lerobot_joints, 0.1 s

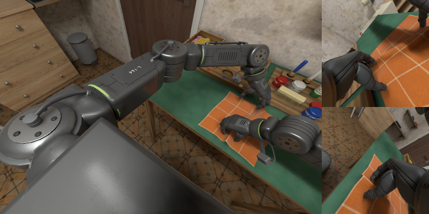R joints 76 51 -93 126 72 -47 -6, 401 -65 813, 10 -3 -99, 16 99 -1, 33, tips 13 1 105, 17 44 105, 3 48 105, -10 53 102, -23 54 92. L joints 82 3 -89 50 114 -61 -62, 578 -95 837, 6 -2 -100, 16 99 -1, 62, tips 13 -3 105, 18 -77 106, 4 -77 105, -11 -77 102, -24 -79 90. Torso joints 624. Base. Head 34 57. Camera 112 38 1280, 44 31 -84, 57 -82 0
{"right_j1.pos": 75.7, "right_j2.pos": 51.0, "right_j3.pos": -92.6, "right_j4.pos": 125.7, "right_j5.pos": 71.9, "right_j6.pos": -47.5, "right_j7.pos": -6.0, "right_grip.pos": 40, "right_thumb_x.pos": 12.9, "right_thumb_y.pos": 0.9, "right_thumb_z.pos": 104.5, "right_index_x.pos": 17.3, "right_index_y.pos": 44.1, "right_index_z.pos": 104.8, "right_middle_x.pos": 3.0, "right_middle_y.pos": 48.1, "right_middle_z.pos": 105.3, "right_ring_x.pos": -10.3, "right_ring_y.pos": 53.2, "right_ring_z.pos": 102.2, "right_little_x.pos": -23.2, "right_little_y.pos": 54.4, "right_little_z.pos": 91.8, "left_j1.pos": 82.2, "left_j2.pos": 2.9, "left_j3.pos": -89.4, "left_j4.pos": 50.4, "left_j5.pos": 114.1, "left_j6.pos": -61.0, "left_j7.pos": -62.0, "left_grip.pos": 77, "left_thumb_x.pos": 13.0, "left_thumb_y.pos": -2.7, "left_thumb_z.pos": 105.1, "left_index_x.pos": 17.9, "left_index_y.pos": -77.0, "left_index_z.pos": 105.8, "left_middle_x.pos": 3.7, "left_middle_y.pos": -77.4, "left_middle_z.pos": 105.4, "left_ring_x.pos": -10.9, "left_ring_y.pos": -77.5, "left_ring_z.pos": 102.1, "left_little_x.pos": -23.7, "left_little_y.pos": -79.2, "left_little_z.pos": 90.2, "t1.pos": 623.9, "forward.pos": 0.0, "left.pos": 0.0, "turn_left.pos": 0.0, "pan.pos": 34.4, "tilt.pos": 57.2}

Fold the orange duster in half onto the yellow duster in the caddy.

{"right_j1.pos": 75.6, "right_j2.pos": 51.0, "right_j3.pos": -92.6, "right_j4.pos": 125.7, "right_j5.pos": 71.9, "right_j6.pos": -47.5, "right_j7.pos": -6.0, "right_grip.pos": 40, "right_thumb_x.pos": 12.6, "right_thumb_y.pos": 1.5, "right_thumb_z.pos": 104.4, "right_index_x.pos": 17.4, "right_index_y.pos": 43.9, "right_index_z.pos": 104.7, "right_middle_x.pos": 3.0, "right_middle_y.pos": 48.1, "right_middle_z.pos": 105.3, "right_ring_x.pos": -10.3, "right_ring_y.pos": 53.0, "right_ring_z.pos": 102.1, "right_little_x.pos": -23.3, "right_little_y.pos": 54.3, "right_little_z.pos": 91.9, "left_j1.pos": 82.2, "left_j2.pos": 2.9, "left_j3.pos": -89.5, "left_j4.pos": 50.3, "left_j5.pos": 114.2, "left_j6.pos": -61.0, "left_j7.pos": -62.0, "left_grip.pos": 78, "left_thumb_x.pos": 13.2, "left_thumb_y.pos": -1.8, "left_thumb_z.pos": 105.1, "left_index_x.pos": 17.9, "left_index_y.pos": -77.2, "left_index_z.pos": 105.8, "left_middle_x.pos": 3.8, "left_middle_y.pos": -77.6, "left_middle_z.pos": 105.4, "left_ring_x.pos": -10.8, "left_ring_y.pos": -77.4, "left_ring_z.pos": 102.0, "left_little_x.pos": -23.6, "left_little_y.pos": -79.3, "left_little_z.pos": 90.3, "t1.pos": 623.9, "forward.pos": 0.1, "left.pos": 0.0, "turn_left.pos": 0.0, "pan.pos": 34.4, "tilt.pos": 57.2}
